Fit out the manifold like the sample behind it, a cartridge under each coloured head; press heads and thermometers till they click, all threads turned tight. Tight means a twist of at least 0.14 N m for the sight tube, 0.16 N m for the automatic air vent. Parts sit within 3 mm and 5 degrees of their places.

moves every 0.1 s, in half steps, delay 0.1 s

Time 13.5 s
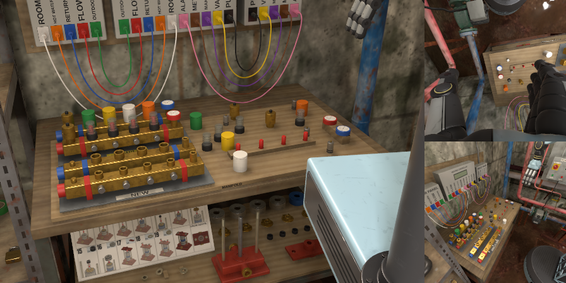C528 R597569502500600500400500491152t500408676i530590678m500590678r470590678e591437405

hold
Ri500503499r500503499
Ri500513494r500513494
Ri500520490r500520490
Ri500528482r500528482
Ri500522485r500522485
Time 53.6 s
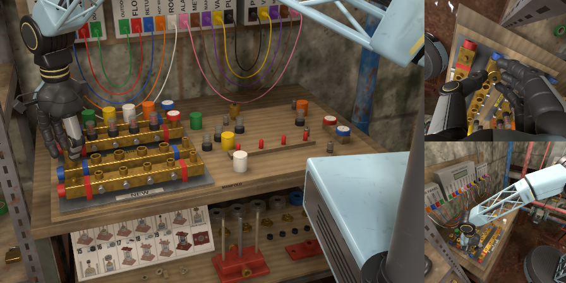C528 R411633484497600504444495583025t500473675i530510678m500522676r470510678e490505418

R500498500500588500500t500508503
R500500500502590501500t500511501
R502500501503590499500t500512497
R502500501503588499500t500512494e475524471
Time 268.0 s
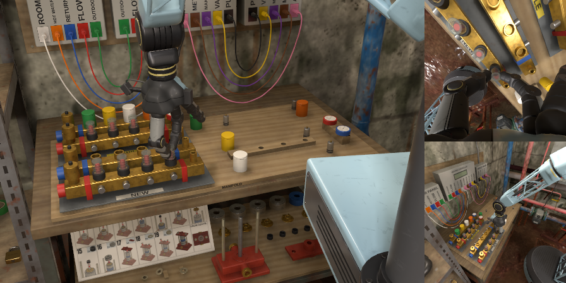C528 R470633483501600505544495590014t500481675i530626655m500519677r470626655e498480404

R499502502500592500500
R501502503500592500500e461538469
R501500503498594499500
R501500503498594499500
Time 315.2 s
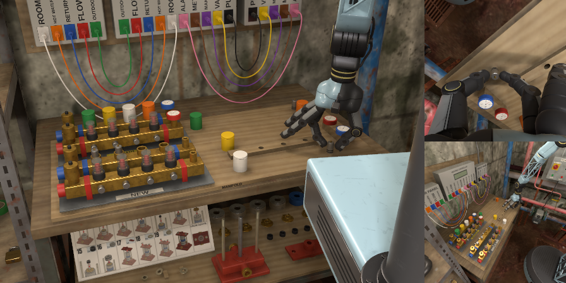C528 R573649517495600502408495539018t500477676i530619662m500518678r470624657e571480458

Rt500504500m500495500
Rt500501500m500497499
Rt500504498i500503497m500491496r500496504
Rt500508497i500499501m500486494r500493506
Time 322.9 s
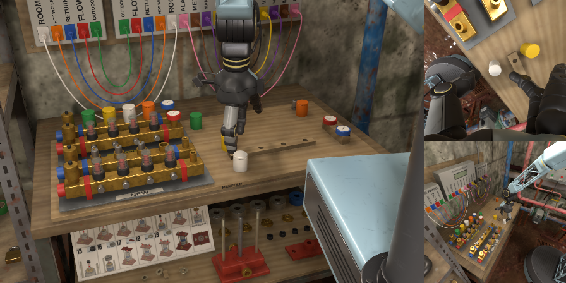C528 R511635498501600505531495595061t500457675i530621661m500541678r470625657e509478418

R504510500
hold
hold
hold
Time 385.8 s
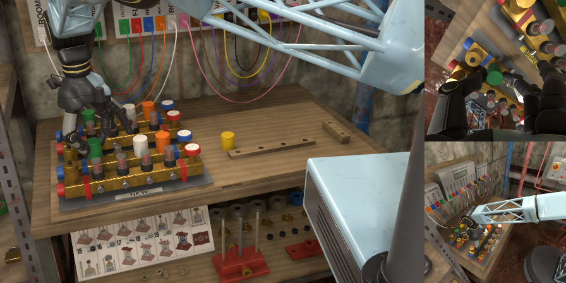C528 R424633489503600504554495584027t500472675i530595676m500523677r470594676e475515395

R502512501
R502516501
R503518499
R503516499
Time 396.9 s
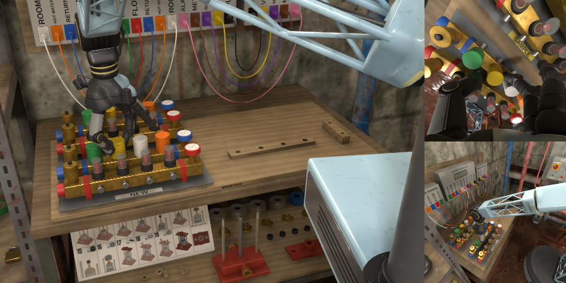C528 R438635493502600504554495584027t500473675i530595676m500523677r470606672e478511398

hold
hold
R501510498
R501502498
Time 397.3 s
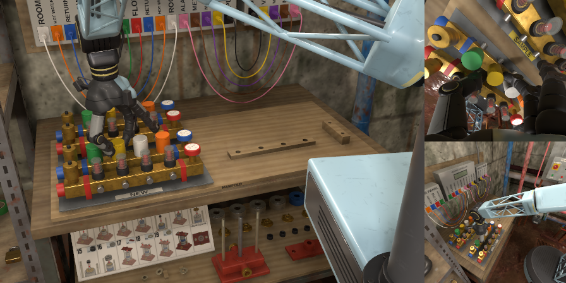C528 R438636493502600504554495584027t500473675i530595676m500523677r470606672e478511398

R500496500
R500494500e498500493
R501494498
hold
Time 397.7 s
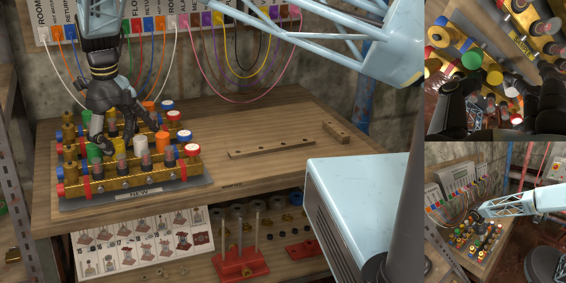C528 R438636493502600504554495584027t500473675i530595676m500523677r470606672e478511398

R500494500
hold
Rt500526489m500460480
R500496500t500509497m500485495
R500500500t500499500m500500501
Rm500501500
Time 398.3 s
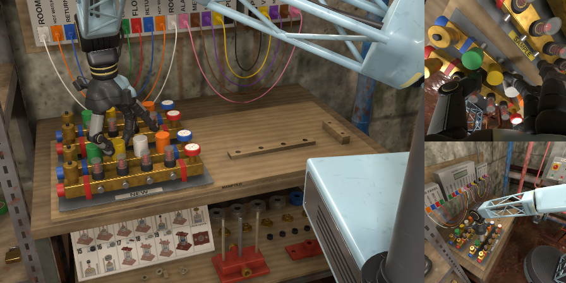C528 R438636493502600504554495584028t500472675i530595676m500524678r470606672e478511398

hold
R501500498t500500499m500500499
R501498498t500498500m500501500
R500494500t500493500i500510495m500507500r500506496
R503486499t500489501i500517491m500512500r500510493
R506464496500504500500t500487501i500522486m500514500r500513490
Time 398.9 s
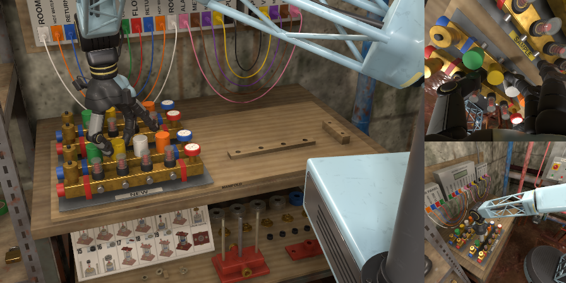C528 R438635493502600504554496584036t500469675i530596676m500528678r470607671e478511398

R508442490500512500500t500486501i500519487m500513500r500512490
R512424481500520500500t500487500m500511500
R517416472500528500500t500487500i500508493m500511500r500507494e508452454
R521412468500536500500t500487500m500511500
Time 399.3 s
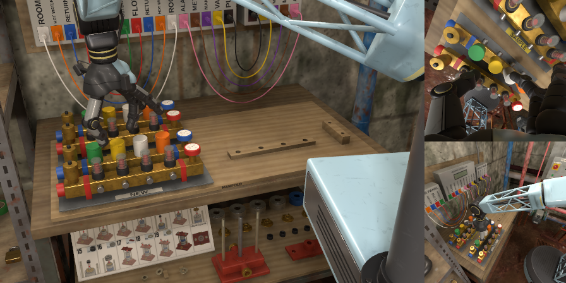C528 R439624491502600504561496579066t500454676i530620661m500544678r470620660e480503394

R522414466499538497500t500491500i500503497
R522422472499532497500t500496500
R517436479498526499500
R510458485498516499500
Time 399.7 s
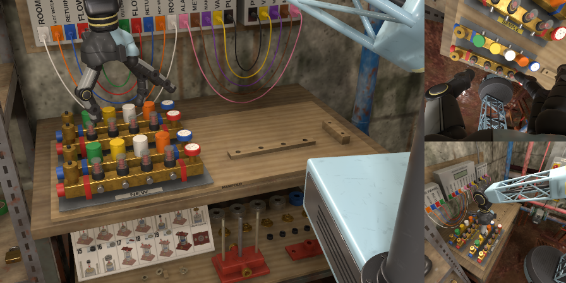C528 R444605484503600504580495560087t500443676i530624657m500554678r470624657e483492383

R505478493501508498500
hold
hold
hold
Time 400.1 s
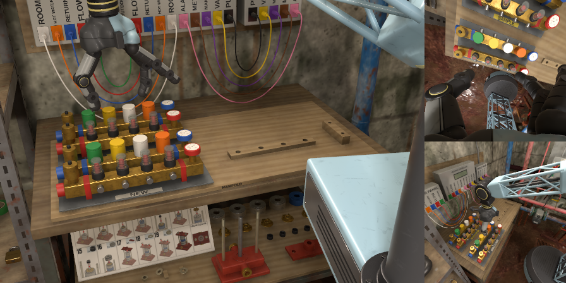C528 R445599482504600503584495554088t500443676i530624657m500554678r470624657e484489380

hold
hold
hold
hold
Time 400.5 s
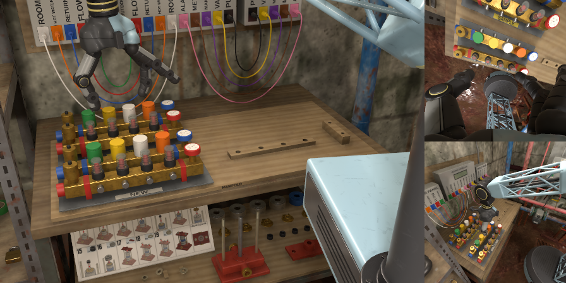C528 R445599482504600503584495554088t500443676i530624657m500554678r470624657e484489380

hold
hold
hold
hold
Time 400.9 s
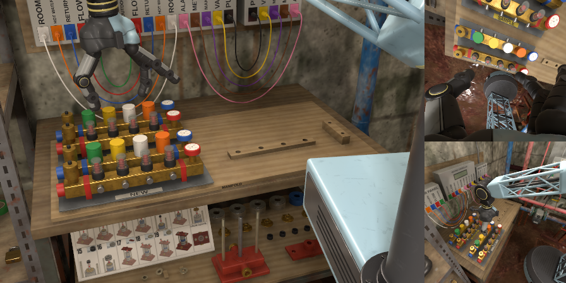C528 R445599482504600503584495554088t500443676i530624657m500554678r470624657e484489380

done
